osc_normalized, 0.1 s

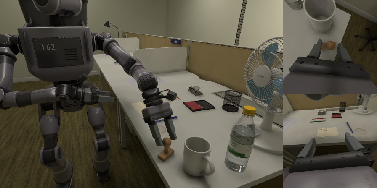R 351 209 103, 0 97 -24, 99 3 11, 94. L 715 338 70, 56 12 -82, 22 -98 1, 52. Camera 1138 94 436, -87 31 -38, 34 94 -1

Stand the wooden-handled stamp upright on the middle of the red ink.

[0.000, 0.000, 0.000, 0.000, 0.000, 0.000, -1.00, 0.015, 0.003, -0.022, 0.000, 0.000, 0.000, -0.10]
